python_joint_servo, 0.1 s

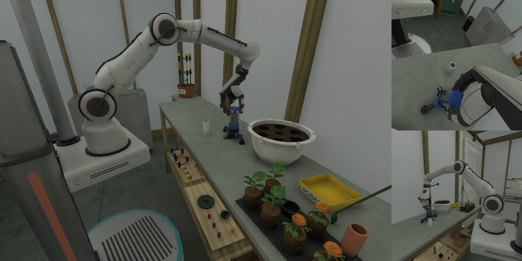R joints 16 42 66 -14 98 -153, 676 -146 154, 8 -32 -94, -22 92 -33, 50, tips 23 30 177, 34 102 178, 9 102 178, -15 61 79, -31 59 72. Torso joints 500. Base. Camera -79 -722 455, 59 70 -41, 76 -65 -2
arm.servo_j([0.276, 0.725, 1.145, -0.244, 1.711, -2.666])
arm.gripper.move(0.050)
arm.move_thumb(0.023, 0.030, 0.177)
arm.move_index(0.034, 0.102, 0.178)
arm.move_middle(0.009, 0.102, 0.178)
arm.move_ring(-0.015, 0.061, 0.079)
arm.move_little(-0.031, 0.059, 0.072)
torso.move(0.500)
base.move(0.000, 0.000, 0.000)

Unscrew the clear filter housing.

arm.servo_j([0.257, 0.746, 1.100, -0.351, 1.824, -2.924])
arm.gripper.move(0.035)
arm.move_thumb(0.023, 0.050, 0.173)
arm.move_index(0.033, 0.092, 0.176)
arm.move_middle(0.009, 0.093, 0.175)
arm.move_ring(-0.015, 0.062, 0.079)
